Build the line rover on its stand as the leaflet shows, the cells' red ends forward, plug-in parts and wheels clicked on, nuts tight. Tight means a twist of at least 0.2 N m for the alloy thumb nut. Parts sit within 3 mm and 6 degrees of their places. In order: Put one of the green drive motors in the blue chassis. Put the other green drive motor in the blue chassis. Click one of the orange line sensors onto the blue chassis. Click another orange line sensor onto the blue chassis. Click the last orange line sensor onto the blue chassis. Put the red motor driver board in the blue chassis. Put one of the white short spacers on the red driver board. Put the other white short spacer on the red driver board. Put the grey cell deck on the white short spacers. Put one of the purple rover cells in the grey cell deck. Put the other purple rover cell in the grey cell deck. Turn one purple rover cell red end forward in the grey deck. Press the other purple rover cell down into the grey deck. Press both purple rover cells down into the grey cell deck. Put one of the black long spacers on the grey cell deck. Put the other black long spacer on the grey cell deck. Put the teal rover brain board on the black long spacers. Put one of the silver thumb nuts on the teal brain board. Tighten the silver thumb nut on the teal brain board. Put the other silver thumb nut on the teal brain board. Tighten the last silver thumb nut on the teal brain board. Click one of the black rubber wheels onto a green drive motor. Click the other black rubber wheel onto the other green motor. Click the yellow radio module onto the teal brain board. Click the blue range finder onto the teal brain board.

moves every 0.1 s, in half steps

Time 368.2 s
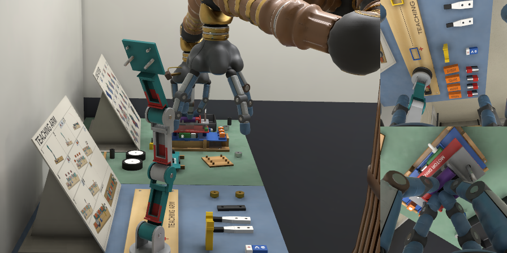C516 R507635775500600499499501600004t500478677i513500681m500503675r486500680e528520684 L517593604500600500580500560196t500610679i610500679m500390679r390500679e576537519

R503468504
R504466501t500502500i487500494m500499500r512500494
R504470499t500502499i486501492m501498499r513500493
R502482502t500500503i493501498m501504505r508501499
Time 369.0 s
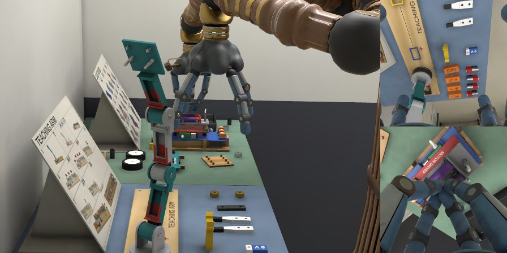C516 R507628775500600500499500600000t500484679i514500683m500503678r486501683e530516683 L518593603500600500580500560196t500610679i610500679m500390679r390500679e577537519

Rt500505500
R502500502500496500500t500506500i492499496m499503501r508499496
R502500502500482500500t500506499r507499496
R503500504500462500500t500507499
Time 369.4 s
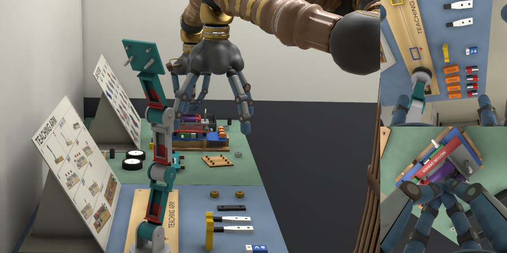C516 R507628775500600500489500599000t500489680i514500683m500506679r486500682e530517683 L518593603500600500580500560196t500610679i610500679m500390679r390500679e577537519

R503500504500442500500t500505497i488500493m500496497r512499493e498504502
R501502504500426500500m500495497r512499494
R501502504500418500500t500504497e498508500
R502502502500414500500
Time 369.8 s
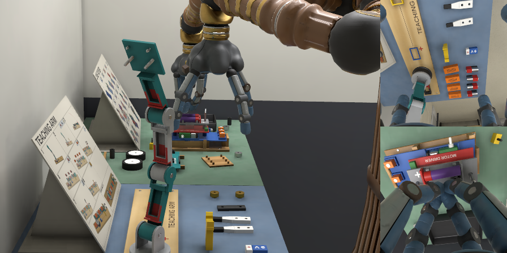C516 R507628776500600500436500577000t500489679i513499682m500506678r487500682e530518683 L518593603500600500580500560196t500610679i610500679m500390679r390500679e577537519

R502502502500412500500i489499495r510499495e498506502
R503502504500414500500m499496498
R503502504500418500500i490499495e498504502
R503502504500426500500
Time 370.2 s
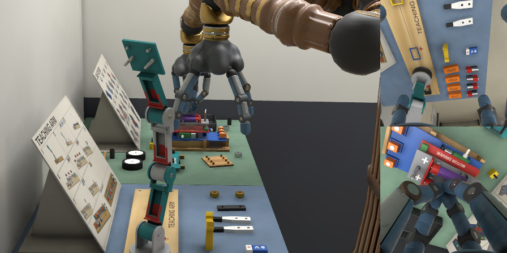C516 R507629776500600500403500523000t500489679i513499682m500506678r487499682e530518682 L518593603500600500580500560196t500610679i610500679m500390679r390500679e577537519

R502502502500444500500
R502506502500464500500m500497498
R502512502498482500500r509499495
R502516502
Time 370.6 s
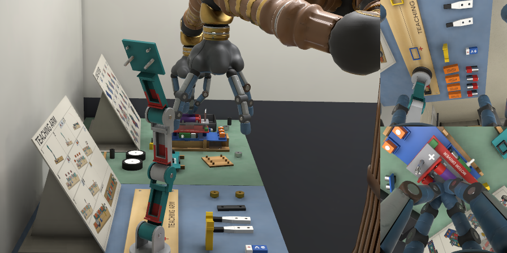C516 R507631776500600500400500499000t500489679i513499682m500506678r487499682e529520683 L518593603500600500580500560196t500610679i610500679m500390679r390500679e577537519

R503518504500500500500i491499495m500497498
R503516504r509498495e498508500
R502516502
R502518502i491498495m500497498r507498496
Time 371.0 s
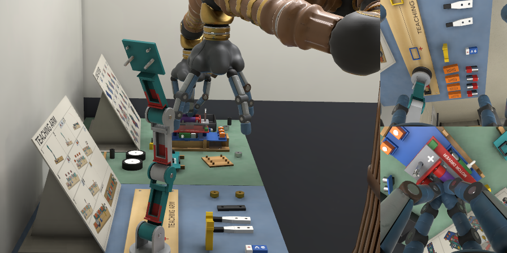C516 R507633775500600500400500499000t500489679i512499681m501507678r488499681e529521683 L518593603500600500580500560196t500610679i610500679m500390679r390500679e577537519

R503516504i492498495
Rt500504498i493498496m500498498
Rr506498496
R503514504r506497497
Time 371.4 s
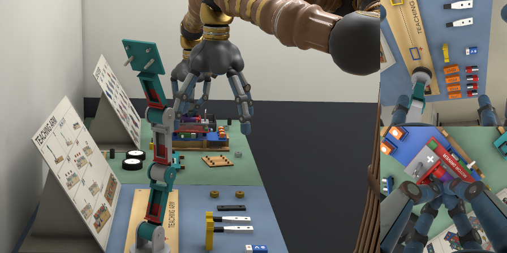C516 R507633775500600499400500499000t500489679i512498680m500508678r489499680e528522683 L518593603500600500580500560196t500610679i610500679m500390679r390500679e576537519

Ri494498497r505498497
R503516504t500503498
R503520504m499497498
R503522504i495499497r505498497
Rt500503498
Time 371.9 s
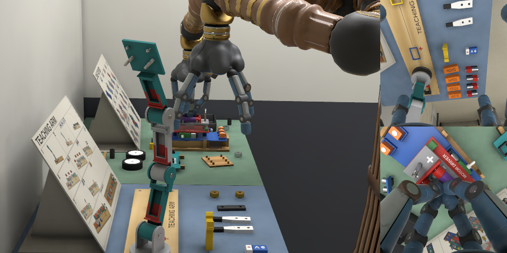C516 R507633775500600499400500499000t500489679i512498679m500509678r488499680e528522684 L518593603500600500580500560196t500610679i610500679m500390679r390500679e576537519

Rr504499498
Rt500502498i496499498m500497498r504499498
Rr503499498
R503508504i497500498
